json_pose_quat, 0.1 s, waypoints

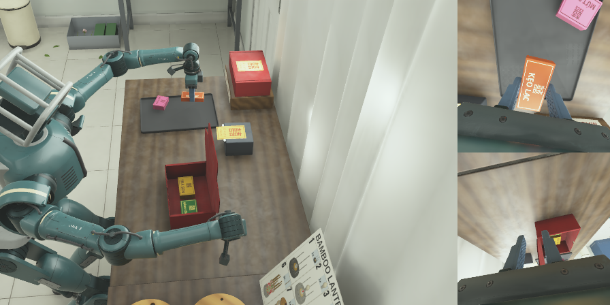R 606 -247 164, -7 52 -85, -99 -11 1, 30. L 521 496 113, 0 0 -100, 7 100 0, 44. Base. Camera 536 -1081 1341, 7 71 -71, 100 -6 3
{"right": {"position": [0.606, -0.247, 0.164], "rotation": [0.177, -0.715, 0.643, 0.208], "gripper": 0.030}, "left": {"position": [0.521, 0.496, 0.113], "rotation": [0.002, 0.037, 0.999, 0.002], "gripper": 0.044}, "base": [0.000, 0.000, 0.000]}

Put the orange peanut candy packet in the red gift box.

{"right": {"position": [0.607, -0.246, 0.163]}, "left": {"position": [0.497, 0.414, 0.114], "rotation": [0.000, 0.146, 0.989, -0.002], "gripper": 0.042}}
